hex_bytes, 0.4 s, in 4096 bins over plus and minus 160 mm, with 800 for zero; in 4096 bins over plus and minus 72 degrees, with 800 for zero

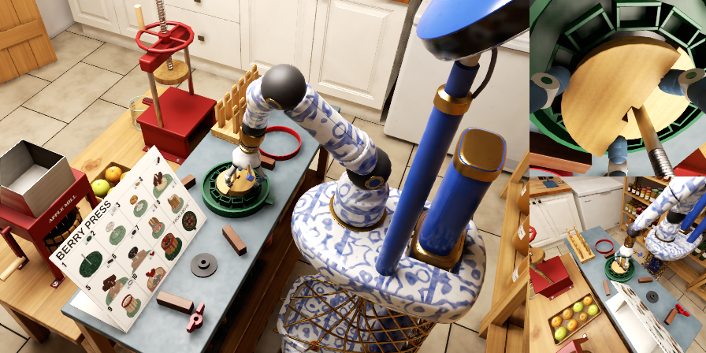R -59 1084 981, -17 98 6, -91 -17 38, 75, tips 0 -49 146, 38 22 147, -38 22 147. Base. Camera 1164, 1 74 67, 100 -1 0

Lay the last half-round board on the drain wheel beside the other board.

80080287B7E97F7800938800800800800800800800800800800800800
